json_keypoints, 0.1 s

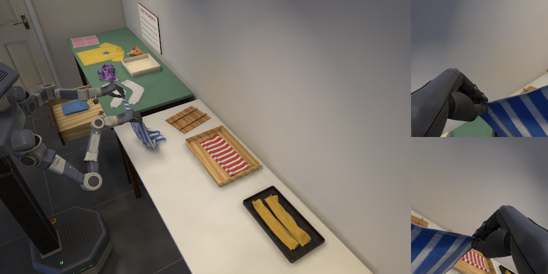R 629 -90 1113, 70 0 -72, 72 0 70, 0, tips 15 38 125, 21 51 126, 4 49 125, -13 47 122, -28 49 109. L 629 209 1113, 70 0 -72, -72 0 -70, 0, tips 15 -37 126, 22 -49 125, 4 -49 126, -12 -47 122, -28 -49 110. Base. Camera 293 -1436 2159, 38 65 -66, 87 -50 0
{"right": {"points": [545.5, -90.9, 1199.5, 621.8, -90.5, 1106.3, 636.2, -90.4, 1120.2], "thumb": [15.0, 38.5, 125.2], "index": [20.5, 50.7, 125.7], "middle": [4.1, 49.1, 125.4], "ring": [-12.8, 47.4, 121.6], "little": [-27.9, 48.9, 109.4]}, "left": {"points": [545.7, 208.7, 1199.1, 622.0, 209.1, 1105.9, 636.4, 209.1, 1119.8], "thumb": [14.8, -36.9, 125.6], "index": [22.2, -49.4, 125.4], "middle": [4.4, -49.0, 126.3], "ring": [-12.3, -46.9, 121.9], "little": [-28.1, -49.0, 109.5]}, "base": [0.0, 0.0, 0.000]}

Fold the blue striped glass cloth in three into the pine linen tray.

{"right": {"points": [556.4, -90.6, 1241.5, 633.1, -90.5, 1148.6, 647.4, -90.4, 1162.5], "thumb": [17.0, 59.1, 117.6], "index": [19.6, 38.3, 120.7], "middle": [4.6, 43.6, 122.3], "ring": [-12.8, 48.1, 121.6], "little": [-27.8, 48.9, 109.4]}, "left": {"points": [557.1, 209.2, 1241.3, 633.6, 209.6, 1148.3, 647.9, 209.6, 1162.2], "thumb": [16.5, -59.2, 116.6], "index": [19.8, -38.1, 120.6], "middle": [4.7, -42.1, 122.7], "ring": [-12.5, -47.6, 121.8], "little": [-27.6, -49.5, 109.5]}, "base": [-0.1, 0.0, 0.000]}
